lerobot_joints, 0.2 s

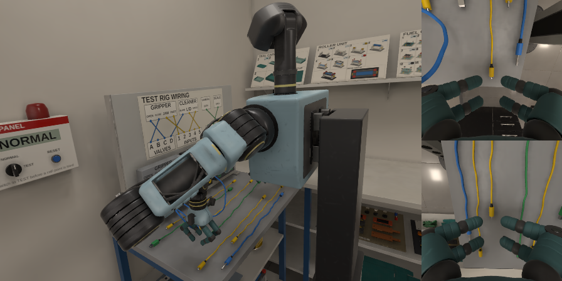R joints 39 91 -77 126 66 -60 39, 299 -360 93, 0 0 -100, 100 4 0, 24, tips 19 -20 109, 19 20 109, -19 20 109, -19 -20 109. L joints 42 59 -82 134 49 -83 78, 278 171 92, 0 1 -100, -100 -4 0, 24, tips 19 20 109, 19 -21 109, -19 -21 109, -19 20 109. Torso joints 862. Base. Camera -187 670 602, 60 -77 -23, -80 -60 -8
{"right_j1.pos": 39.4, "right_j2.pos": 91.2, "right_j3.pos": -77.3, "right_j4.pos": 126.3, "right_j5.pos": 66.0, "right_j6.pos": -59.6, "right_j7.pos": 39.3, "right_grip.pos": 21, "right_thumb_x.pos": 18.6, "right_thumb_y.pos": -19.8, "right_thumb_z.pos": 108.9, "right_index_x.pos": 18.6, "right_index_y.pos": 20.0, "right_index_z.pos": 109.0, "right_middle_x.pos": -18.6, "right_middle_y.pos": 20.0, "right_middle_z.pos": 109.5, "right_ring_x.pos": -18.6, "right_ring_y.pos": -20.0, "right_ring_z.pos": 109.4, "left_j1.pos": 41.7, "left_j2.pos": 58.7, "left_j3.pos": -82.1, "left_j4.pos": 133.8, "left_j5.pos": 48.6, "left_j6.pos": -83.4, "left_j7.pos": 78.4, "left_grip.pos": 22, "left_thumb_x.pos": 18.6, "left_thumb_y.pos": 20.0, "left_thumb_z.pos": 108.8, "left_index_x.pos": 18.6, "left_index_y.pos": -20.6, "left_index_z.pos": 109.0, "left_middle_x.pos": -18.6, "left_middle_y.pos": -20.7, "left_middle_z.pos": 109.0, "left_ring_x.pos": -18.6, "left_ring_y.pos": 20.0, "left_ring_z.pos": 109.1, "t1.pos": 861.7, "forward.pos": 0.0, "left.pos": 0.0, "turn_left.pos": 0.0}

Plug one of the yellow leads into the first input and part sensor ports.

{"right_j1.pos": 37.5, "right_j2.pos": 87.3, "right_j3.pos": -78.9, "right_j4.pos": 123.1, "right_j5.pos": 62.4, "right_j6.pos": -57.7, "right_j7.pos": 41.1, "right_grip.pos": 21, "right_thumb_x.pos": 18.6, "right_thumb_y.pos": -19.8, "right_thumb_z.pos": 108.9, "right_index_x.pos": 18.6, "right_index_y.pos": 20.1, "right_index_z.pos": 108.9, "right_middle_x.pos": -18.6, "right_middle_y.pos": 20.1, "right_middle_z.pos": 109.4, "right_ring_x.pos": -18.6, "right_ring_y.pos": -20.1, "right_ring_z.pos": 109.3, "left_j1.pos": 39.7, "left_j2.pos": 56.1, "left_j3.pos": -83.8, "left_j4.pos": 129.6, "left_j5.pos": 45.4, "left_j6.pos": -81.0, "left_j7.pos": 78.1, "left_grip.pos": 22, "left_thumb_x.pos": 18.6, "left_thumb_y.pos": 20.6, "left_thumb_z.pos": 108.5, "left_index_x.pos": 18.6, "left_index_y.pos": -20.4, "left_index_z.pos": 108.9, "left_middle_x.pos": -18.6, "left_middle_y.pos": -20.6, "left_middle_z.pos": 109.1, "left_ring_x.pos": -18.6, "left_ring_y.pos": 19.9, "left_ring_z.pos": 109.2, "t1.pos": 861.6, "forward.pos": 0.2, "left.pos": 0.0, "turn_left.pos": 0.0}
